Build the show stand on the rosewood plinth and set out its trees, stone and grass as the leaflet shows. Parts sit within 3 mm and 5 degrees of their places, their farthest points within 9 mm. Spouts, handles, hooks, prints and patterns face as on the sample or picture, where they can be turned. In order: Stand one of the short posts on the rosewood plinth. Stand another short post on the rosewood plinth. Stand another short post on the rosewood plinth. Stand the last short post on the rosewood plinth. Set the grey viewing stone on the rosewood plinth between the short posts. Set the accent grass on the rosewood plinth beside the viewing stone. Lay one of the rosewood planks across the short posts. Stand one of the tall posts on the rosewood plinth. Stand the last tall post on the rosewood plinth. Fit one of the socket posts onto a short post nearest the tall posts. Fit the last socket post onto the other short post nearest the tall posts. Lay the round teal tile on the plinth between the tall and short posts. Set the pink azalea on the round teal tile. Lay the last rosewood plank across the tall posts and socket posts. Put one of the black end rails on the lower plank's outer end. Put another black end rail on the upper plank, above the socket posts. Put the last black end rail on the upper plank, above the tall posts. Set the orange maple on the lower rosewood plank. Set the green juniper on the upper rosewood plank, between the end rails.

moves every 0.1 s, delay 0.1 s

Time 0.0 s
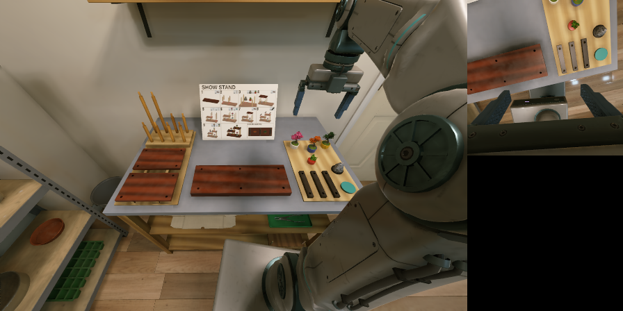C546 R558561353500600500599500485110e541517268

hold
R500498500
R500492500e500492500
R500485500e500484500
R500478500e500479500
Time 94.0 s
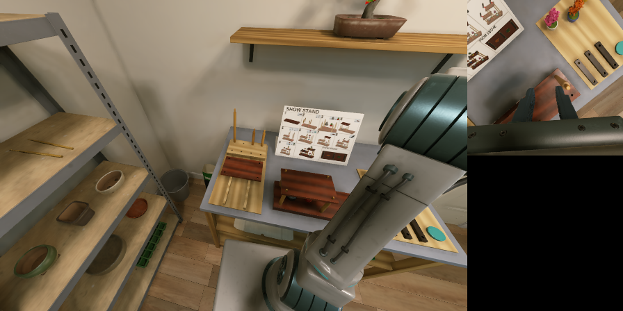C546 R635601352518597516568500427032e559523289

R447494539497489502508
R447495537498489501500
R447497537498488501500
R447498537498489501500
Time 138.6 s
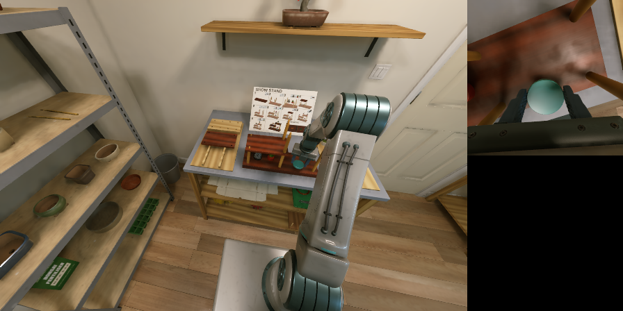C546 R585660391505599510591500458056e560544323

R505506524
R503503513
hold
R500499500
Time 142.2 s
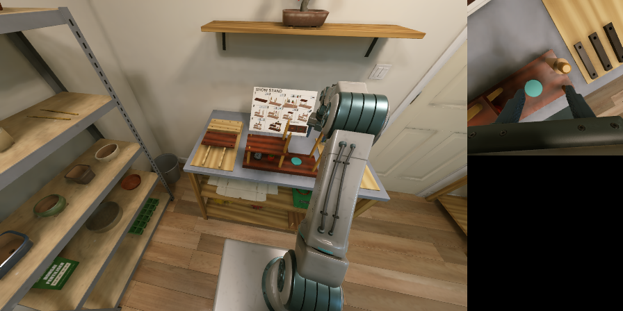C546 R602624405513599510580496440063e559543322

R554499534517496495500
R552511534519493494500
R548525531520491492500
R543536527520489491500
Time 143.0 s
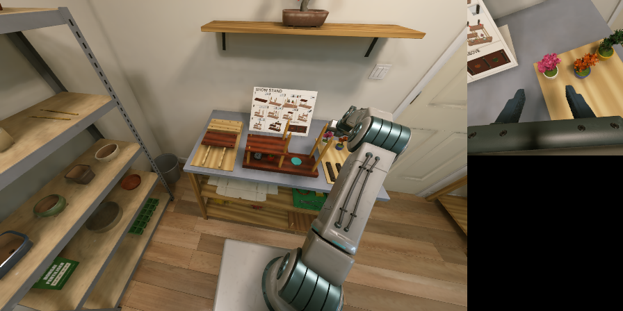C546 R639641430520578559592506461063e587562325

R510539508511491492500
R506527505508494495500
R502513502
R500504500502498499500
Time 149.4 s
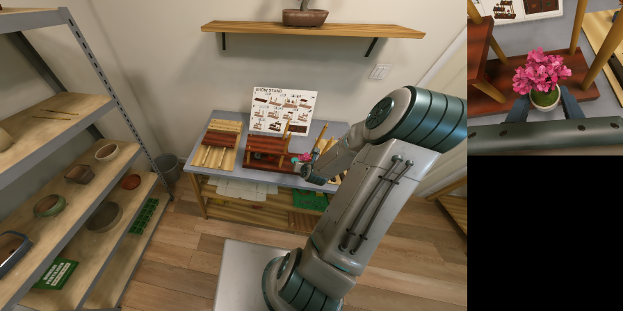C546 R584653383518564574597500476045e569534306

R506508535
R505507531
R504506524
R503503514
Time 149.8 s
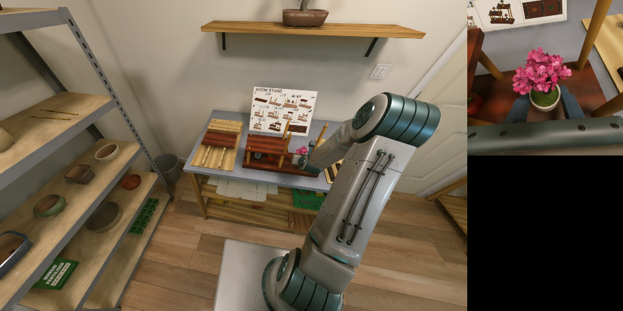C546 R586657398518565574597500477045e571541314

hold
hold
hold
R499506500
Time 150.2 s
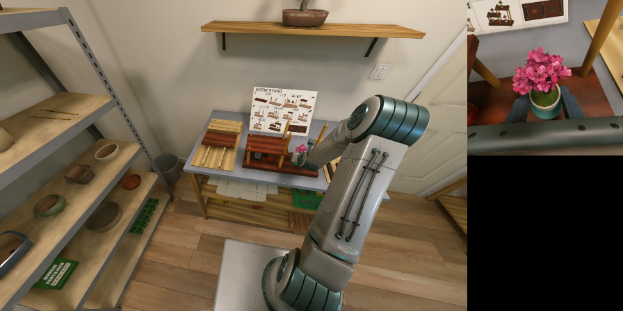C546 R587657402518565574597500476045e571543317

R499512499500501499500
R500513500
R499509500
R500504500
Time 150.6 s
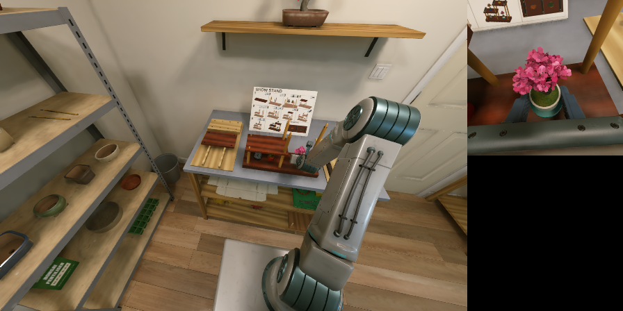C546 R587661401519565574597499476045e571545319

R500502499
hold
hold
R500501500500500500515
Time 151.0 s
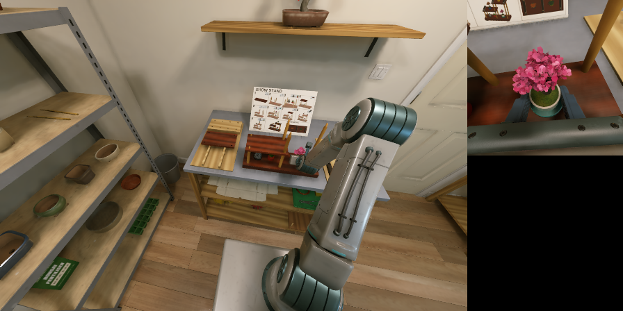C546 R587662401519564574597499476045e572546320

hold
hold
hold
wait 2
R498492491
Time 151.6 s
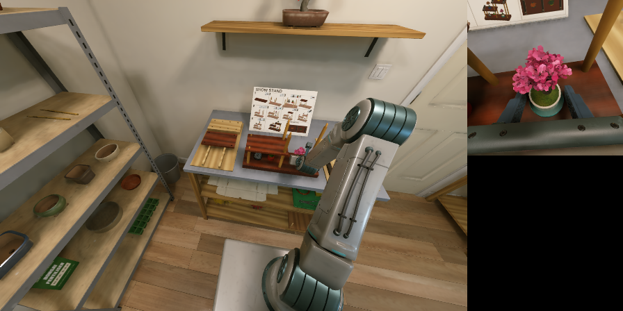C546 R587662401519564574597499476060e572546320

R496484482
R490476470499498497500
R483473464499495493500
R473477464498490485500
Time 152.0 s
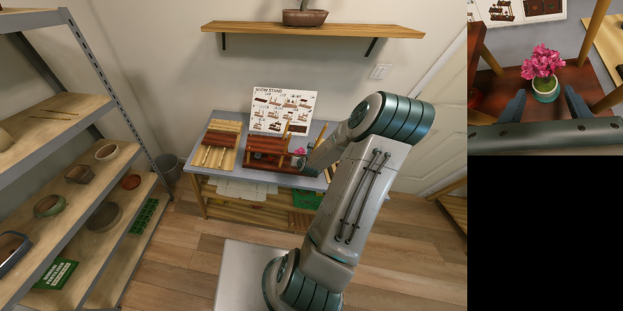C546 R584655392519564574597496478060e569540314

R464484468497486477508
R454488478498484473500e457487496
R447487486500484472500e457492500
R443487495502485474500
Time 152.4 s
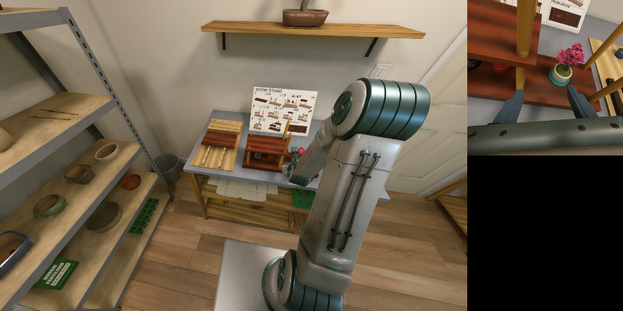C546 R568648380524559577594465497068e554531308

R439487504503486476500
R438487511504487478500
R438488515505487480500
R439489519505488481500
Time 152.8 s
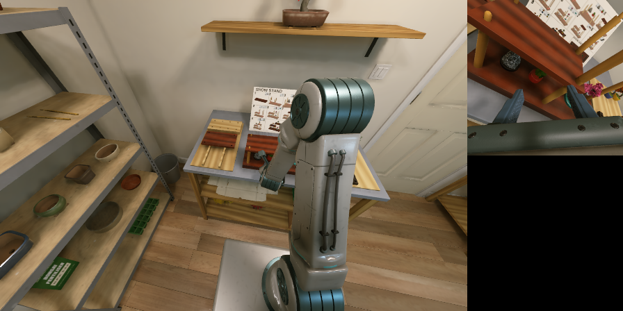C546 R543642382526546585575435512068e535531310

R440490524506489482500
R441494527505490483500
R443498529505490482500e469520516
R445502532504491482500
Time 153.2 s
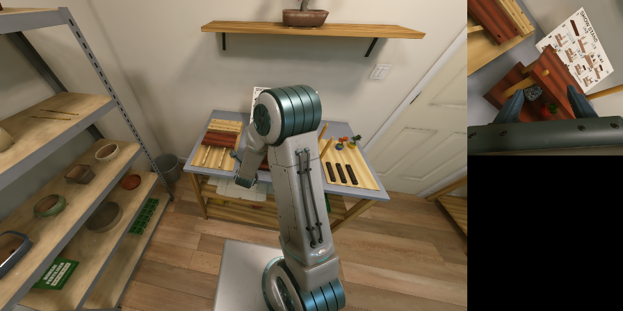C546 R518639393522533592553417517068e520536314

R447506535503491482500
R449510539503492482500
R454514541502493481500
R460518541501494482500
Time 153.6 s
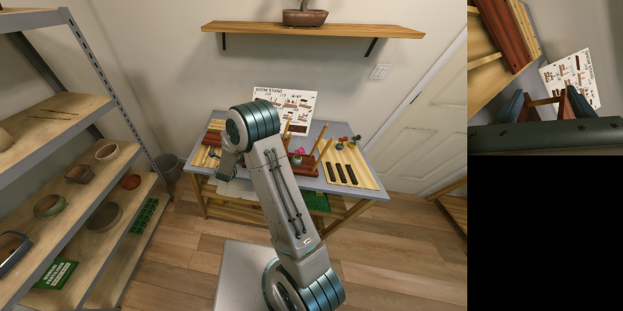C546 R496642408519523596526405517068e506547321

R465519539501495484500
R475516531500497488500
R484512522500498492500
R493505511500499496500e498511507
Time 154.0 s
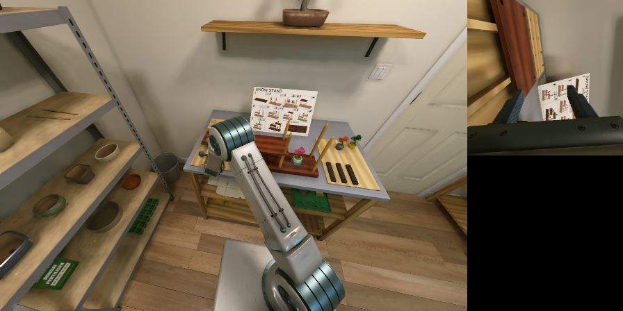C546 R483649422518518597505402518068e495561327

hold
hold
R501500500
hold
hold
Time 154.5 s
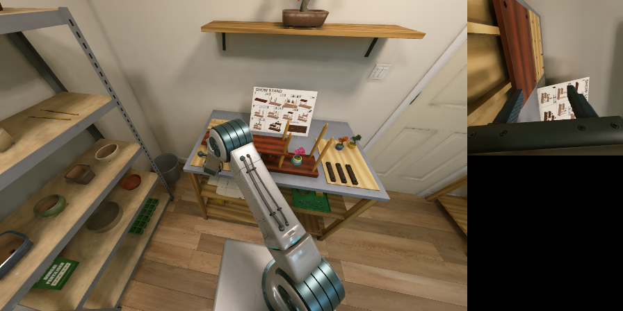C546 R481650424517518597502402518068e495565329

R501500500
R501501501
hold
R501500500
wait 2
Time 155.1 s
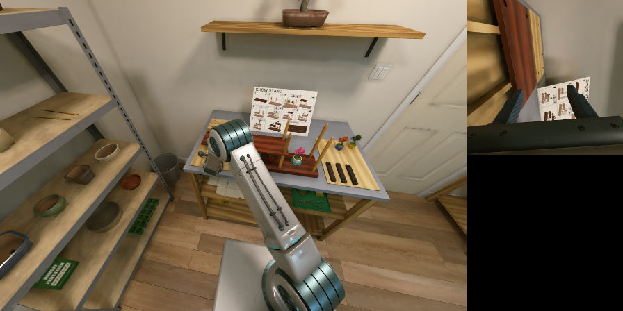C546 R481650424517518597503402518068e495565330

R493507504
R485516509
R477524513
R475527515
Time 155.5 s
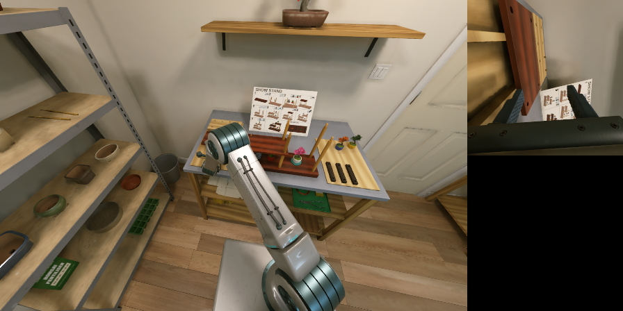C546 R478655427518518597503402518068e493568331

R481521517
R490513519
R498505520
R502502520500499501500
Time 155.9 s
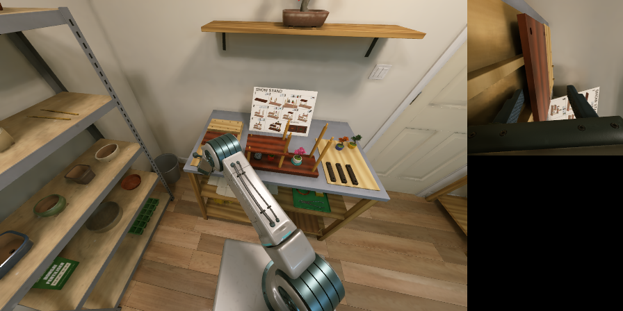C546 R470662435518518597502402518068e489581334

R504500519
R504499517
R502499510
hold
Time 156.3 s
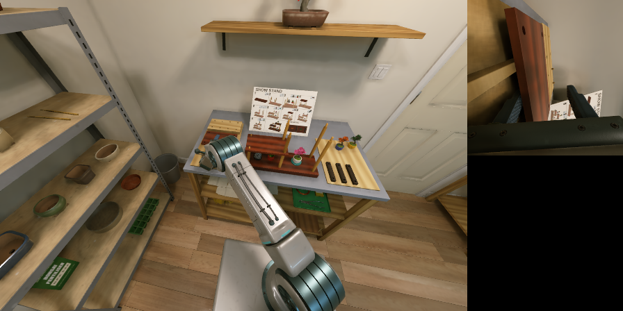C546 R472663442517518597503402518068e491585337

hold
R500500500500500500460
R500500500500500500460
R500499500500500500460
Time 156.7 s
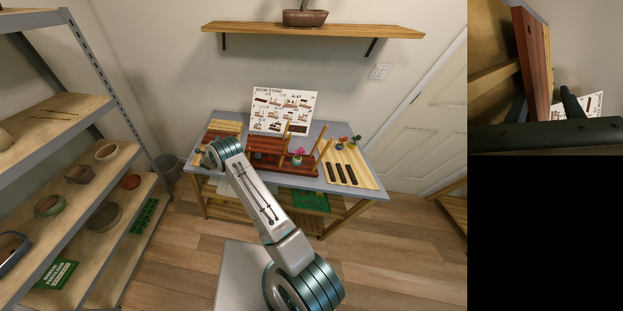C546 R472663442517518597503402518032e491585337

R500499500500500500472
hold
hold
hold
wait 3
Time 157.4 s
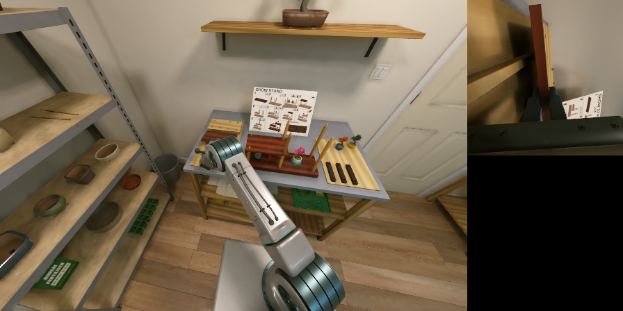C546 R472663442517518597503402518012e491585337

hold
R500499500
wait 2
R500488499
R502477499
R509467499496497501500
R519465498491493502500
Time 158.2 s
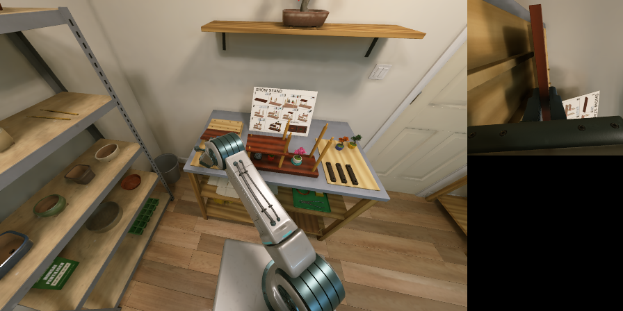C546 R472657442516519597503402519012e492581336

R532461496487489503500e544440490
R541460493484487503500e555439486
R546460491484488503500e557444481
R547460488486489502500
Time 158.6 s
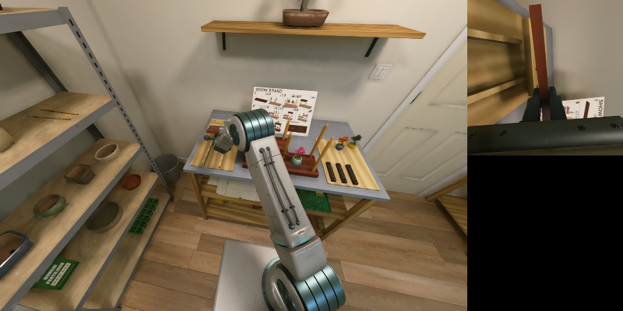C546 R486641440500540592502408540012e508558332

R546461486489489501500
R548462484492491500500
R550463483496493499500
R550463481499495499500
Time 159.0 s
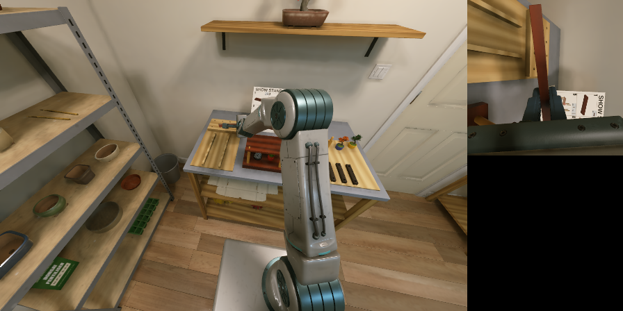C546 R505626434487554583496416554012e530540322

R551464479503496498500
R551466478506498497500
R552468476510500496500e539484465
R552470475512502496500e533486464
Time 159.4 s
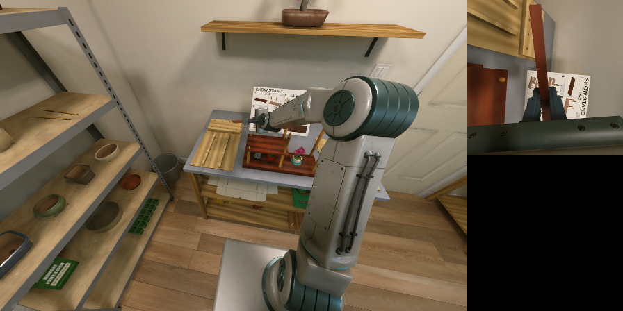C546 R526612425485551585490414550012e550530308

R554473472513504497500
R555476471514505498500
R555480469515507499500
R555484468516509500500
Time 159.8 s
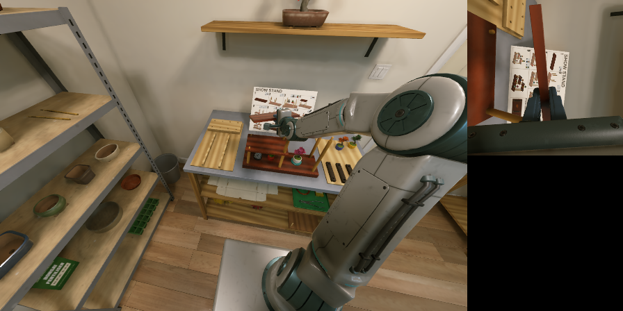C546 R549602413492535593489406534012e561525293

R555488466516511501500
R556492465516512503500
R553498466516513504500e517504495
R547503469515512504500
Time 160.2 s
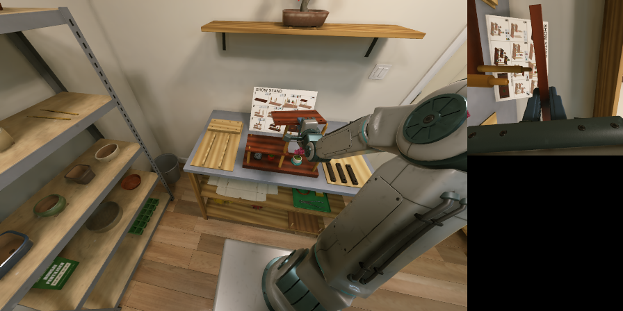C546 R572597398506513599495401513012e562522284

R532511480511509503500
R516516490506505502500
R505513498
hold
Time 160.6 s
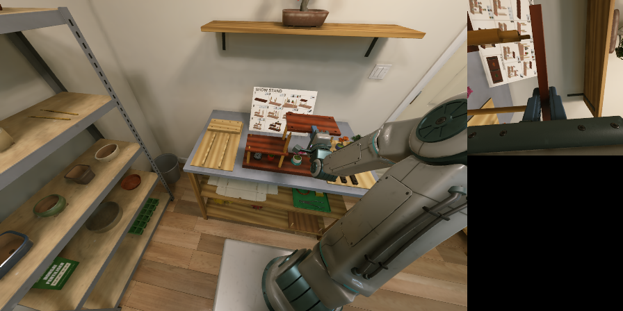C546 R583602391517500599500400500012e571526287

hold
hold
R501504500
R501509499
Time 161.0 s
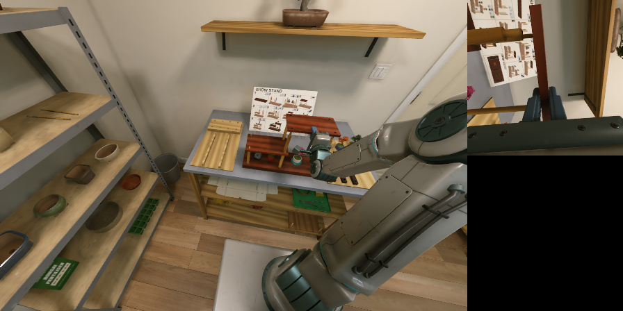C546 R583603391517501599500400501012e573527288

R501510500
R500507500
R500506500
R500508500
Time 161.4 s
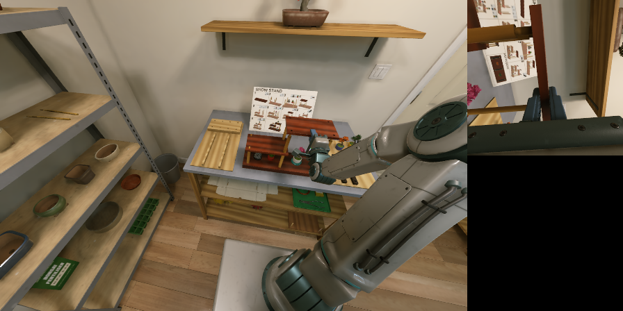C546 R584606391517500599500400500012e576529290

R500512500499500499500
R501515500498500499500
R500515500496500499500
R500515500494500498500
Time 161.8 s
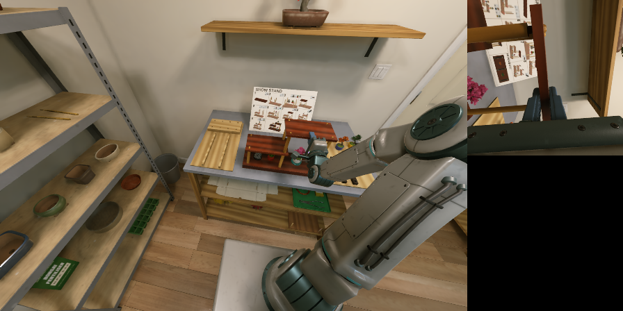C546 R584610391517500599500400500012e578531293

R500512499494500498500
hold
hold
R501505500498500501500
R501502500501500501516e506503500
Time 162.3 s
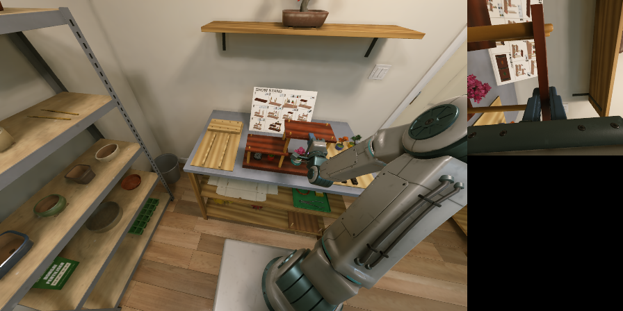C546 R584611391517502599499400502012e579532294

R501501500501500501500
hold
hold
hold
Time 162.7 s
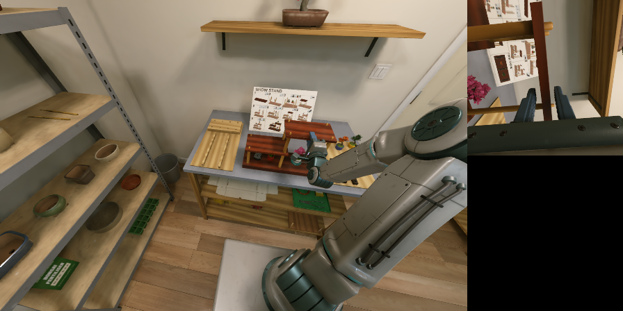C546 R584611391516500599500400500028e580533294

hold
hold
hold
R505500491
R511500482
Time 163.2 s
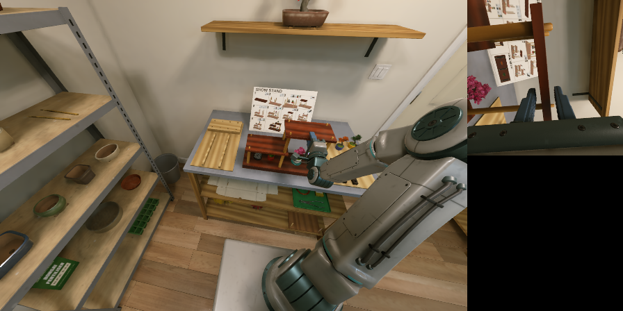C546 R584611391516500599500400500028e580533294

R518500472500500501500
R522501468499501503500
R523508470495503510500
R522514476490505518500
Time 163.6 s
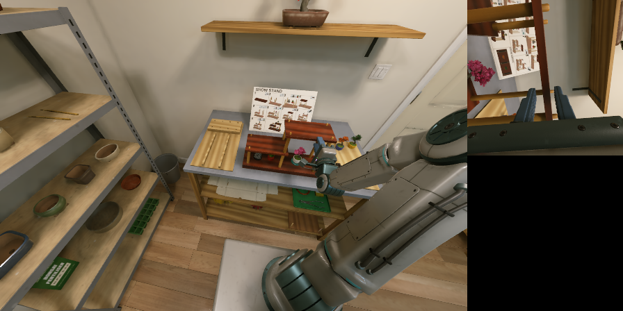C546 R591612381517501599502400501028e581531287

R522519484487508523500
R523522490486509525512
R523525496485510525500
R525526500484511525500e502500493
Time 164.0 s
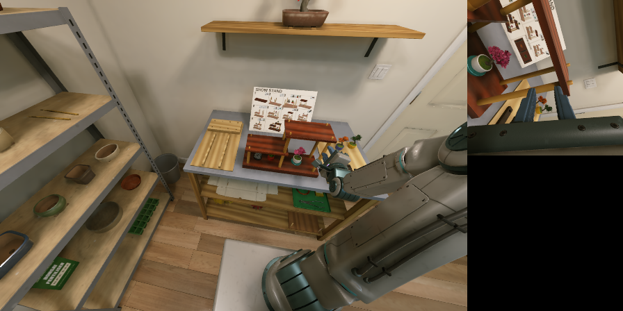C546 R600619373523524594533407515030e577527280

R524527505484511524500
R525528509483511523500
R525530513482512523500
R525530516482513522500
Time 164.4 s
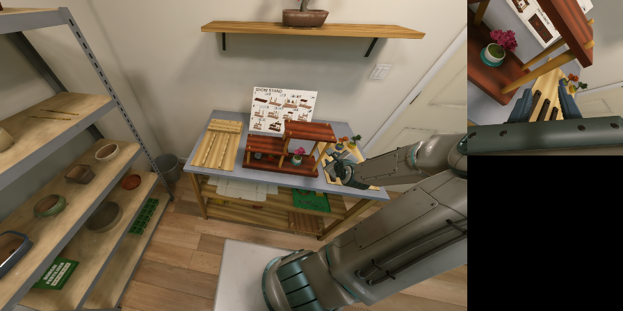C546 R610631375524553582565429527040e580528279

R524530516482514521500
R522529514482514520500
R520528512482516519500
R520527511482517517500
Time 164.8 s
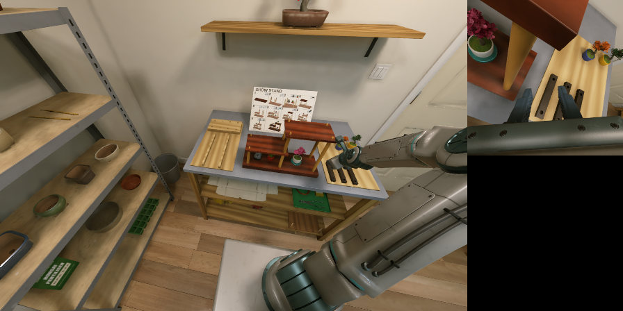C546 R620643381517578560588460526040e589536287

R518526510481518516500
R517525507481519514500
R515523505481520512500
R513520504481520511500
